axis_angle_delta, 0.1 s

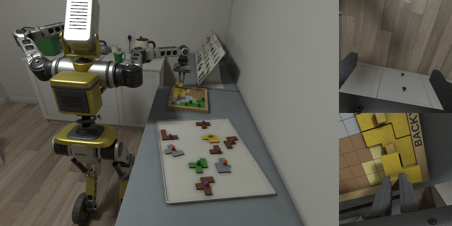R 459 -450 83, -1 0 -100, 8 100 0, 12. L 469 254 195, 0 0 -100, 0 100 0, 110. Base. Camera -833 -462 644, 84 5 -54, 9 -99 4

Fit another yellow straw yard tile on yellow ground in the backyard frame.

right position: 1.3 0.1 -0.9; rotation: -0.06 -0.19 0.98 2.3; gripper: 0.0
left position: 0.0 0.0 0.0
base: 0.0 0.0 0.0
